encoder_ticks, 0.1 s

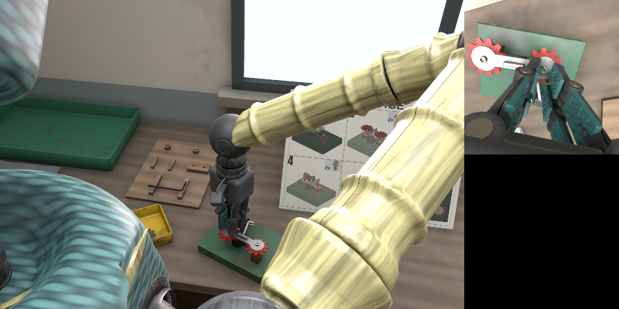R joints 116 37 46 125 -87 -57 111, 580 -130 98, -1 0 -100, 54 84 0, 15. Torso joints 661. Camera -182 -251 897, 77 12 -62, 15 -99 -1
3365,2473,2575,3468,1059,1403,3310,15,661

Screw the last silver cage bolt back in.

3358,2467,2585,3463,1059,1396,3031,15,661
